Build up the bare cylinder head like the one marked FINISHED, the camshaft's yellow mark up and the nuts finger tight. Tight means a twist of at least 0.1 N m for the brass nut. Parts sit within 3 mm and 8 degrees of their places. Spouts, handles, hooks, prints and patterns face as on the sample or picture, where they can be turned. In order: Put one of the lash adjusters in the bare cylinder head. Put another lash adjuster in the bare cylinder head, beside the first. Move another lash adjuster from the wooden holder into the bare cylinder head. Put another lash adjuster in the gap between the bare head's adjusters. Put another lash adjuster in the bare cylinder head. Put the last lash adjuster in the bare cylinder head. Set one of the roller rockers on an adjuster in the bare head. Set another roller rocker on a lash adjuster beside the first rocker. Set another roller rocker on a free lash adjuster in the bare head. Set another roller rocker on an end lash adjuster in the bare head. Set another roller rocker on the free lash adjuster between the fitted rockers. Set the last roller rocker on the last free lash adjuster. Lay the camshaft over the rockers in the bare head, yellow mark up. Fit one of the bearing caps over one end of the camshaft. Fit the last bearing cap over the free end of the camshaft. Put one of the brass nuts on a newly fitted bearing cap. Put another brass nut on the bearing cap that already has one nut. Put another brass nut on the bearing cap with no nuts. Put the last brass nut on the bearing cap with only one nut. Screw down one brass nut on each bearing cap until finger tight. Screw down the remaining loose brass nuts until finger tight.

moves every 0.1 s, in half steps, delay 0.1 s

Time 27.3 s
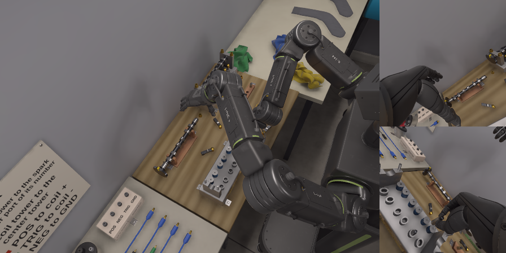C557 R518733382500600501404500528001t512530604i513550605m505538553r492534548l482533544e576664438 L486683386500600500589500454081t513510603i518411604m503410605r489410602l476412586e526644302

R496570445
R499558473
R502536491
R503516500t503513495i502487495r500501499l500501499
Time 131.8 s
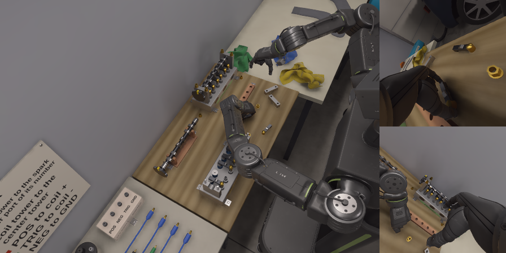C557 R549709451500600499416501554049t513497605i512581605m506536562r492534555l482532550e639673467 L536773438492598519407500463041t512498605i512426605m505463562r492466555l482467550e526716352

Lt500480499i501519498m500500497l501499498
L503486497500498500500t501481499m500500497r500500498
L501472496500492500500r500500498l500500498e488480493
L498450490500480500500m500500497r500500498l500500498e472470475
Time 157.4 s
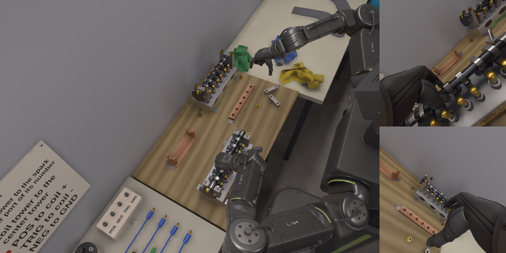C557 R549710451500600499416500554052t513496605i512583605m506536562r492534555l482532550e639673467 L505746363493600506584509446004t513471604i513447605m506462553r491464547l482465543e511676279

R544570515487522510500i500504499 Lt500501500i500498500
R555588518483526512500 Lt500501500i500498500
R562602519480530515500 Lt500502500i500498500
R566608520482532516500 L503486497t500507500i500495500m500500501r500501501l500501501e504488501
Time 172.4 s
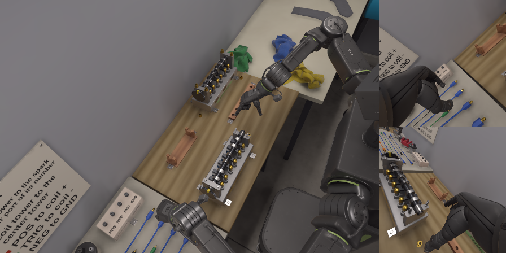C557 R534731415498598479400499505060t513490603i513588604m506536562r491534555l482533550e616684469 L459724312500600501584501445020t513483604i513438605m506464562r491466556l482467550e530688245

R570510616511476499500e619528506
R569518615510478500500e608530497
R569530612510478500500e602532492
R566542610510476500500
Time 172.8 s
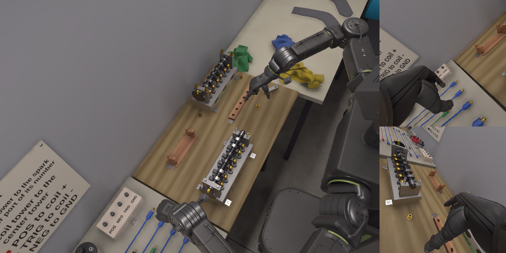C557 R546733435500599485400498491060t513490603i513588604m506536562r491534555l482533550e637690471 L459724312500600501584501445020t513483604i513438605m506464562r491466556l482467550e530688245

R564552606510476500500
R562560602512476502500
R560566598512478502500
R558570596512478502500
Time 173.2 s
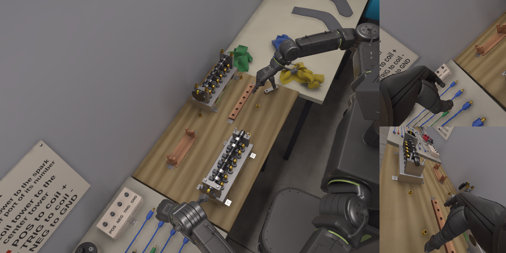C557 R557742454501600490403498477060t513490603i513588604m506536562r491534555l482533550e651696469 L459724312499600501584501445020t513483604i513438605m506464562r491466556l482467550e530688245

R558572596512478502500
R558570593512478502500
R551562583510480503500
R544552569509482502500
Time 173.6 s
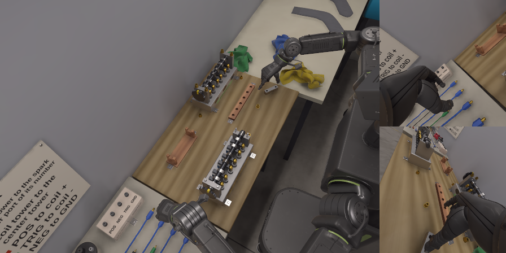C557 R566755470500600496406499465060t513490603i513588604m506536562r491534555l482533550e658699467 L459724312499600501584501445020t513483604i513438605m506464562r491466556l482467550e530688245

R532538549506488502500
R522524533504492501500
R512512517
hold
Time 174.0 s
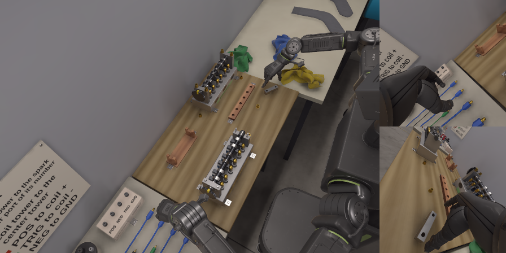C557 R571761479499600499409499458060t513490603i513588604m506536562r491534555l482533550e659699466 L459724312499600501584501445020t513483604i513438605m506464562r491466556l482467550e530688245

hold
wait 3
R500498497
hold
hold
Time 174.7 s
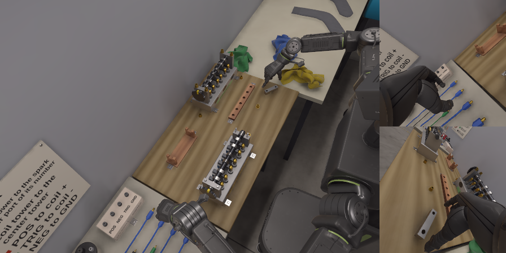C557 R572762479499600500409499458060t513490603i513588604m506536562r491534555l482533550e659699466 L459724312499600501584501445020t513483604i513438605m506464562r491466556l482467550e530688245

hold
hold
R503500497
hold
hold
R501498498
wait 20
R501502498
R503510497
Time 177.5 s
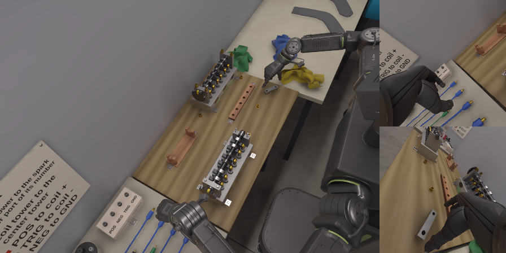C557 R571762479499600500409499458060t513490603i513588604m506536562r491534555l482533550e659699466 L459724312499600501584501445020t513483604i513438605m506464562r491466556l482467550e530688245

R505522494
R508530491
R506534489503500500500
R505532491
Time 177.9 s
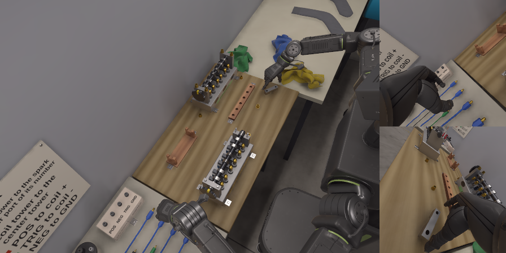C557 R572766478499600500409499458060t513490603i513588604m506536562r491534555l482533550e659700466 L459724312499600501584501445020t513483604i513438605m506464562r491466556l482467550e530688245

R504528495
R503524497
R501520498
R501514498
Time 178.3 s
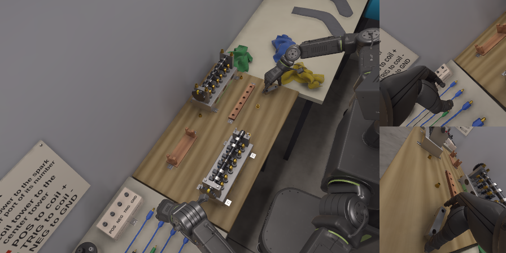C557 R572771477500600501409500458060t513490603i513588604m506536562r491534555l482533550e658700467 L459724312499600501584501445020t513483604i513438605m506464562r491466556l482467550e530688245

hold
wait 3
Rt500506501i500498501
Rt500509501i500495501
hold
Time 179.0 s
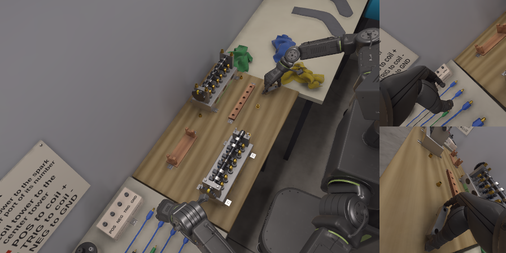C557 R572772477500600501409500458056t513493604i513587605m506536562r491534555l482533550e657700467 L459724312499600501584501445020t513483604i513438605m506464562r491466556l482467550e530688245

Rt499506500i500494500
Rt499505500i500495500
Rt500501500i500498500
Rt501509501i500492502r500500499l500500499
Rt501517501i500484502m500500498r500500497l500500498
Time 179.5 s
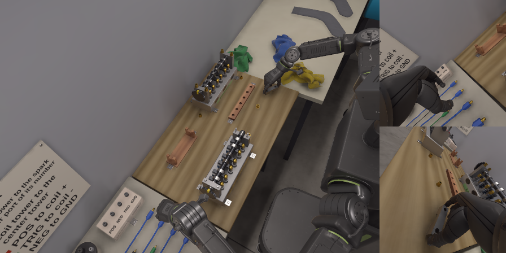C557 R572772477500600501409500458047t513499604i513581605m506536562r491534555l482533550e657700467 L459724312499600501584501445020t513483604i513438605m506464562r491466556l482467550e530688245

Rt501524500i501477501m500500497l501500498
R501488498l501500498
R500474497500502500500m500500497r500500498l501501498
R489462478500510500500m500500497r500500498
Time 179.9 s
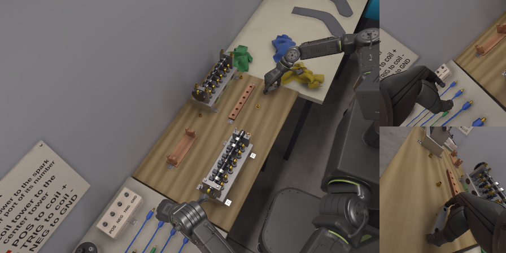C557 R572772477500600501409500458045t513501605i513580606m506537559r492534553l482533548e657700467 L459724312499600501584501445020t513483604i513438605m506464562r491466556l482467550e530688245

R477454455500518500500r500500498l500500498
R463450429500524500500
R451444411499530502500m500500497r500500498l500500498
R444442401499532502500
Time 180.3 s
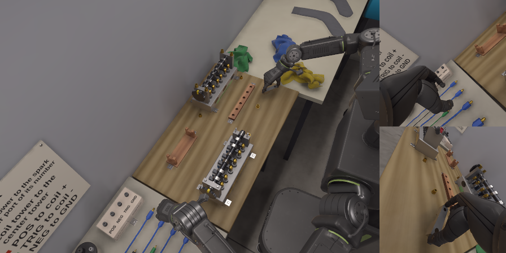C557 R569765471500600501406500466045t513501605i513580606m506537557r492534551l482533546e659700466 L459724312499600500584501445020t513483604i513438605m506464562r491466556l482467550e530688245

R441440398499534502500
R442442397499534502500m500501498r500501498l500501498e448484517 Le500500503
R442442397499534502500
R442440397499536502500
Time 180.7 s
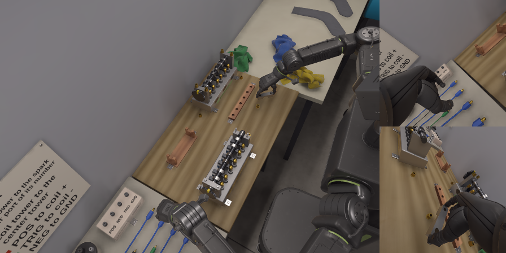C557 R559755454500600501401500484045t513501605i513580606m506537554r492534549l482534544e654699468 L459724312499600500584501445020t513483604i513438605m506464562r491466556l482467550e530688245

R444440398499536502500
R442442397499536502500
R442442397499534502500r500501499l500501500
R442442397499534502500
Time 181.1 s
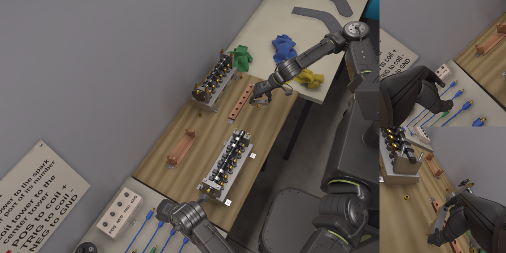C557 R549745437500600501400500505045t513501605i513580606m506538553r492535548l482534543e638693471 L459724312499600500584501445020t513483604i513438605m506464562r491466556l482467550e530688245

R444442398499534502500e351442477
R444442398499534502500e351422459
R444442398499534502500e355396434
R444442395499534502500e367378410
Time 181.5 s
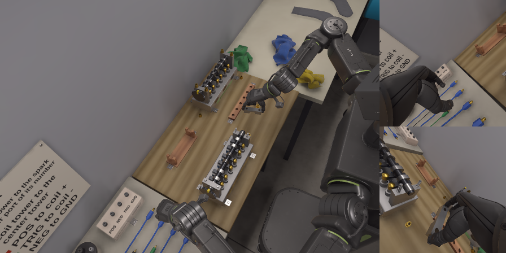C557 R538735419500600500403500525045t513501605i513580606m506538553r492536547l482535543e613684469 L459724312499600500584501446020t513483604i513438605m506464562r491466556l482467550e530688245

R445444399499534502500e383372390
R454468414499532502500e406394390
R466498434500530500500e424428403
R482524462500520500500e447458429
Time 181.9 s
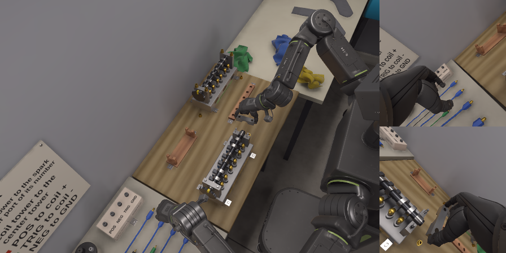C557 R528727402500600500410500544045t513501605i513580606m506538553r492536547l482535543e592663452 L459724312499600501584501446020t513483604i513438605m506464562r491466556l482467550e530688245

R493536484e468476454
R500530497e485486475
Re493496489
hold
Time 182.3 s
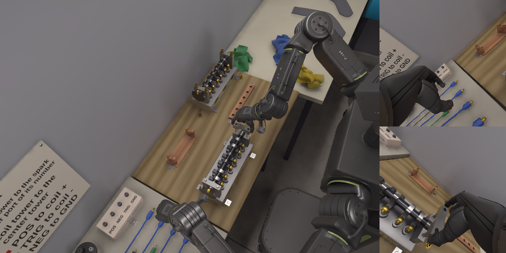C557 R525732397500600500414500552045t513501605i513580606m506538553r492536547l482535543e585657442 L459724312500600501584501445020t513483604i513438605m506464562r491466556l482467550e530688245

hold
hold
hold
R505498504
hold
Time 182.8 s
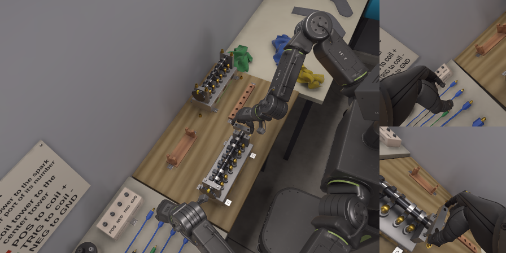C557 R525732397500600500414500552045t513501605i513580606m506538553r492536547l482535543e585657442 L459724312500600501584501445020t513483604i513438605m506464562r491466556l482467550e530688245

R505498504
hold
hold
hold
R502504501500502500500e496496492
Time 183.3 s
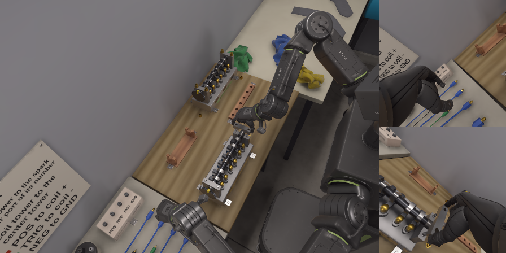C557 R526732397500600500414500552045t513501605i513580606m506538553r492536547l482535543e586657442 L459724312500600501584501445020t513483604i513438605m506464562r491466556l482467550e530688245

R502508501e494492485
R502510501503502500500e494488482
R503510503e494488482
R503510503
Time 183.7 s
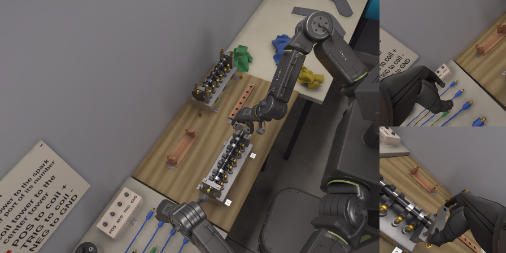C557 R526734397500600501415500552045t513501605i513580606m506538553r492536547l482535543e585656441 L459724312500600501584501445020t513483604i513438605m506464562r491466556l482467550e530688245

R504510501500502500500
R504512501
R502514501
R502516501
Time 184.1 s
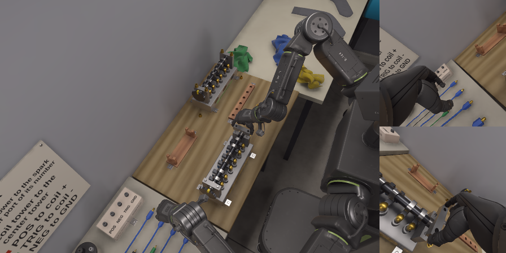C557 R526736398500600501415500553045t513501605i513580606m506538553r492536547l482535543e584655439 L459724312499600501584501445020t513483604i513438605m506464562r491466556l482467550e530688245

R503518500
R503520500
R503520500
R503518503
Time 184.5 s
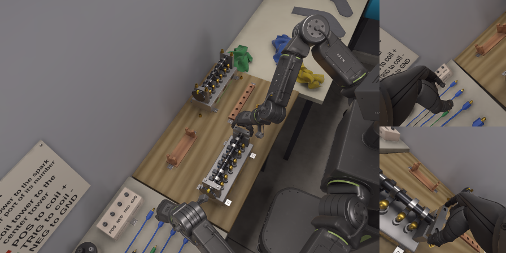C557 R526739397501600501415500553045t513501605i513580606m506538553r492536547l482535543e582657439 L459724312500600501584501445020t513483604i513438605m506464562r491466556l482467550e530688245

R503516503
hold
hold
hold
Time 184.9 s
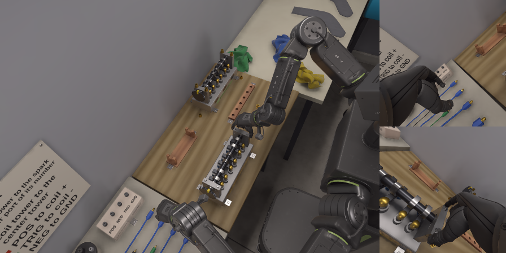C557 R526742398500600501415500553045t513501605i513580606m506538553r492536547l482535543e581659439 L459724312500600501584501445020t513483604i513438605m506464562r491466556l482467550e530688245

R503502500t501517500i501484501
Rt500506501i500495501
Rt500499500i500501500
Rt500499500i500501500
Rt500498500i500501500
R503496503t500498500i500502500
R503486503t500494499i500505499m500500501r500500501l500499501
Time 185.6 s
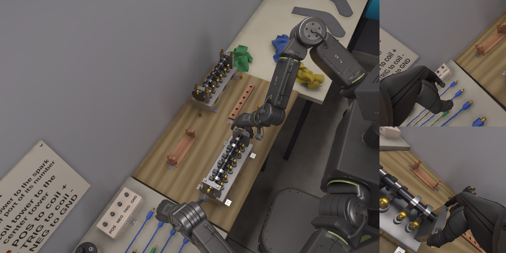C557 R526742397501600501415500553050t513498605i513582606m506538553r492536547l482535543e581659439 L459724312500600501584501445020t513483604i513438605m506464562r491466556l482467550e530688245

R503472503499498502500t500492499i500506499m500499505r500498503l500500502
R509460508496494502500r500499505l500499503e530480514
R513456516495490503500m500500505r500499503l501498505e544480525
R511466514495492503500m500500505r500500502
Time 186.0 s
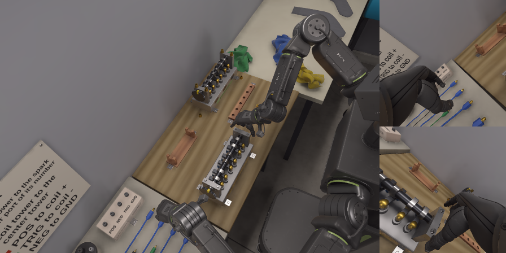C557 R526738398500600500414500552059t513490603i513587605m506537557r492534551l481535545e583657440 L459724312500600501584501445020t513483604i513438605m506464562r491466556l482467550e530688245

Ri500502499r500500502l500500502
Rm500500503l500500501
Rr500500502l500500502
Rr500500502
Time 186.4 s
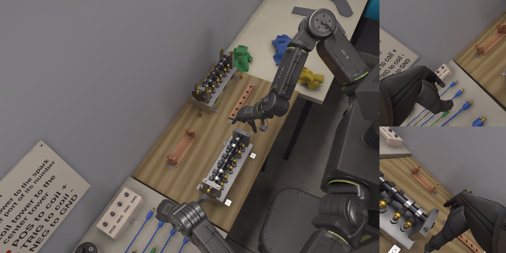C557 R527735400499600498413500549059t513489603i513586605m506537561r492534553l482533548e588655443 L459724312499600501584501445020t513483604i513438605m506464562r491466556l482467550e530688245

hold
Rr500500502
R508500509499498502500t500508501i500497500
R525500539492490504500t500513501i500491500
R542506565488482506500t500516501i500489500
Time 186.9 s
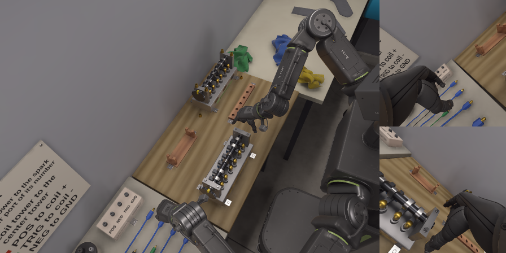C557 R527735400499600498413500549057t513491604i513584605m506537562r492534555l482533550e588655444 L459724312500600501584501445020t513483604i513438605m506464562r491466556l482467550e530688245

R550534572484476507500t500513500
R545564562481474508500t500513500i500492499e584598596
R533592545481472508500t500514500i500489500e567628585
R522604533481474508500t500511500i500488500e559638571
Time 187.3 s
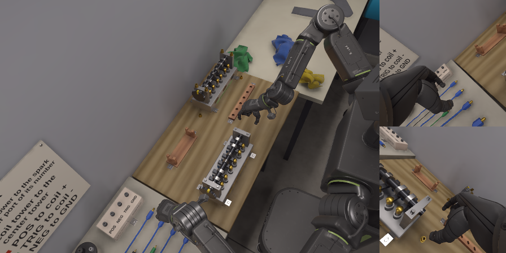C557 R534739410496599489407500538034t513508604i513572605m506537562r492534556l482533550e603664459 L459724312499600501584501445020t513483604i513438605m506464562r491466556l482467550e530688245

R517600524482478506500t500503500i500495500e551620549
R515584520486482504500t501518496i502481496m500500499r500500498l500500498e540590530
R513562516490486502500t500501500i500497500m500500501r499500500l501500500e526556516
R510542510493490502500t501509498i501489498m499500500e514530509
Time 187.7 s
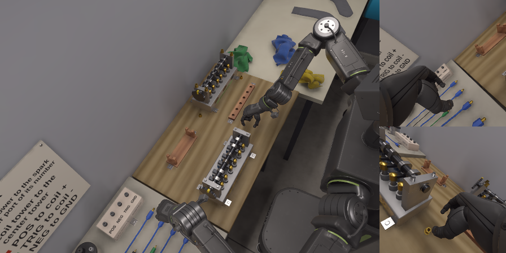C557 R537756415495597478403500524017t513519604i513560605m506537562r492534555l482533550e612685468 L459724312500600501584501445020t513483604i513438605m506464562r491466556l482467550e530688245

R505524507t499494501i498506501m500500501r500500501l500500501e506514505
Ri499504501
hold
hold
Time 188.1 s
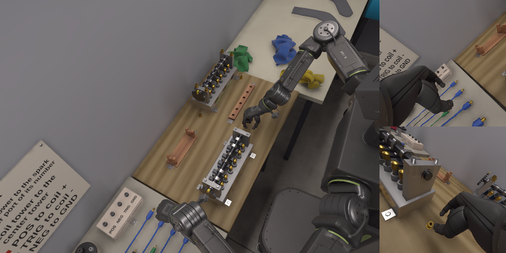C557 R537762416495597475402500520012t513522604i513557605m505537562r492534555l482533550e614689470 L459724312500600501584501445020t513483604i513438605m506464562r491466556l482467550e530687245

R503498500
hold
hold
R501498498
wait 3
R501510496
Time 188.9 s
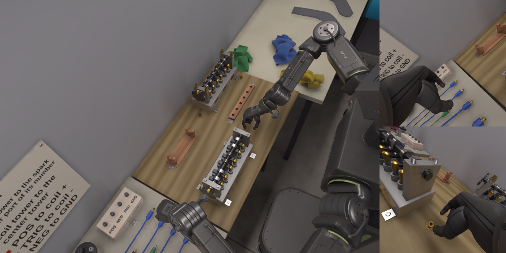C557 R537762416495597475402500520016t512520604i513559606m506537562r492534555l482533550e614689470 L459724312499600501584501445020t513483604i513438605m506464562r491466556l482467550e530687245

R499524492
R499534489
R499536489
R501534493499500502500
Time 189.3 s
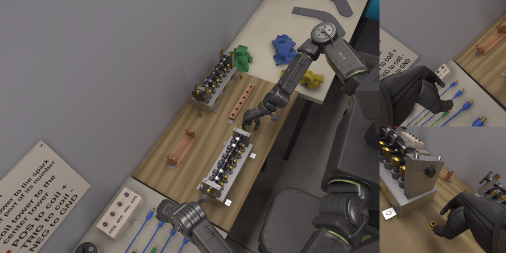C557 R537765415495597475402500520016t512520604i513559606m506537562r492534555l482533550e612692469 L459724312499600501584501445020t513483604i513438605m506464562r491466556l482467550e530687245

R502530494
R503526497
R503522500
R503516500
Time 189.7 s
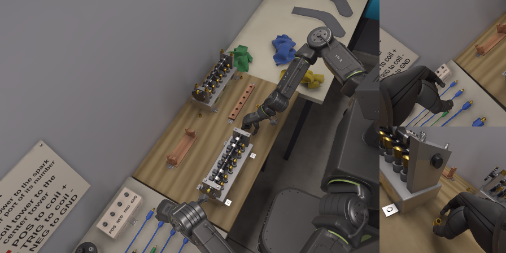C557 R537771413495596474402500520016t512520604i513559606m506537562r492534555l482533550e610696469 L459724312499600501584501445020t513483604i513438605m506464562r491466556l482467550e530687245

hold
hold
hold
hold
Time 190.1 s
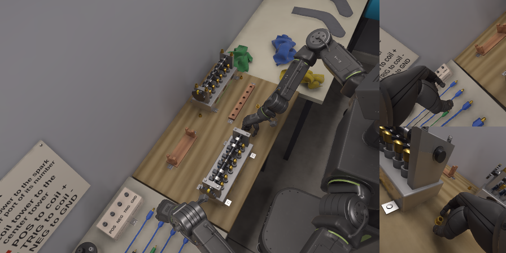C557 R537773413495596474402500520016t512520604i513559606m506537562r492534555l482533550e610698469 L459724312499600501584501445020t513483604i513438605m506464562r491466556l482467550e530687245

Rt500504501i500494500
hold
Rt500504500i500494500
Rt500505500i501494500
Rt500506500i501494500
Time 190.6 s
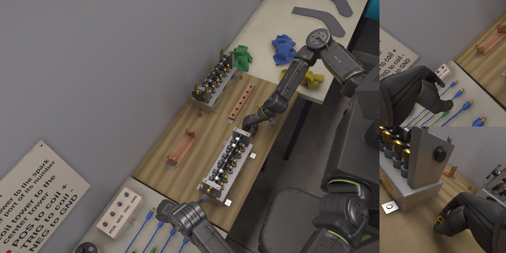C557 R537773413495596474402500520009t513524605i513553606m506537562r492534555l482533550e610698469 L459724312499600501584501445020t513483604i513438605m506464562r491466556l482467550e530687245

Ri501494500
Rt500505500i501494500
Rt501505498i501494498
Rt501510496i502489495m500500498r500500498l500500498
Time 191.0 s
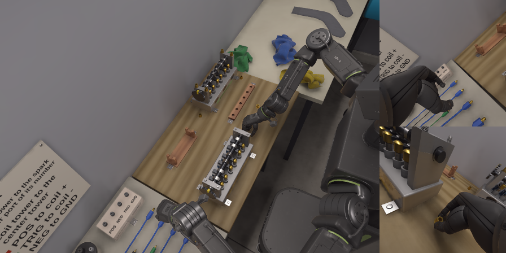C557 R537773413494596474402500520004t512527605i514549607m506537562r492534555l482533550e610698469 L459724312499600501584501445020t513483604i513438605m506464562r491466556l482467550e530687245

Rt501515494i502486493m500500497l501500498
R502492501i502487494r500500497
R502480501500498500500t502515495i502487495m500500497l501501498
R500460497t502514496m500500497r500500498e500466500
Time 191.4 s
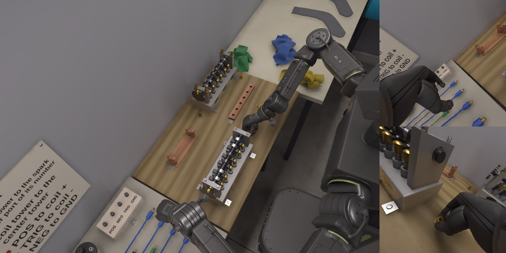C557 R537772413495596474402500520002t512528604i514548605m506537560r492534553l482533548e610698469 L459724312500600501584501445020t513483604i513438605m506464562r491466556l482467550e530687245

R498440490r500500498l500500498
R494416482500496500500
R490396477i502486495m500500497r500500498l500500498
R489382473500494500500e497418485
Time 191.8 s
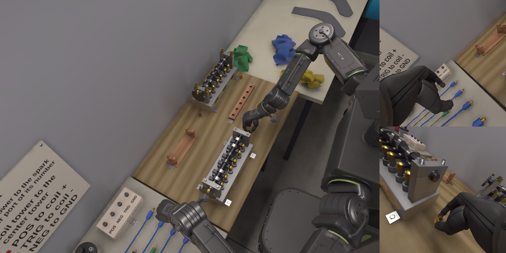C557 R536761412495596474402500518002t512528604i514548606m506537557r492534551l482533546e610691469 L459724312499600501584501445020t513483604i513438605m506464562r491466556l482467550e530687245

R487376471500494500500t503513496r500500498l500500498
R487374469500494500500m500500498r500500498l500500498
R483376463500494500500
R476386450500494500500e476424465
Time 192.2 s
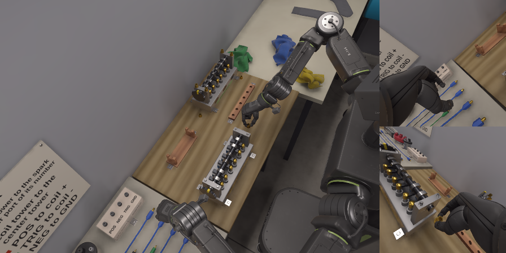C557 R533740407496597474401500515002t513528604i515548606m506537554r492534549l482534544e610677466 L459724312499600501584501445020t513483604i513438605m506464562r491466556l482467550e530688245

R467400432500494500500e456428456
R458420415500494500500m500501499r500501499l500501499e433438446
R450442403498494499500e418452436
R445466393498494499500e406464429
